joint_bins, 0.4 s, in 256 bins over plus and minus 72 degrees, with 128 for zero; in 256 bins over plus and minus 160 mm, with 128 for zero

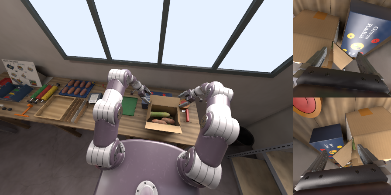R joints 17 50 31 53 -143 -64 51, 543 -212 208, -1 57 -82, -100 0 1, 94. L joints 0 52 15 75 -132 -50 54, 540 61 209, -1 -57 -82, 100 -1 -1, 94. Torso joints 837. Base. Head 8 53. Camera 19 9 905, 60 8 -80, 14 -99 0

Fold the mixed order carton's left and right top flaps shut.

121 129 137 123 132 133 129 233 121 136 124 127 133 133 130 232 128 128 128 128 128 128
